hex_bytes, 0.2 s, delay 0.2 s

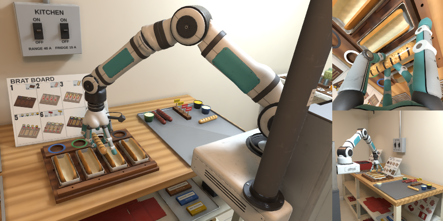R -224 584 856, 0 100 1, -85 1 -53, 27, tips 0 -21 146, 99 -32 141, 13 17 146, -13 18 146, -96 -32 141. Base. Camera 688, 4 44 90, 100 -9 0

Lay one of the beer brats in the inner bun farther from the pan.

82B87284C800800800ED5800800800800800800800800800800800800800800800800800800
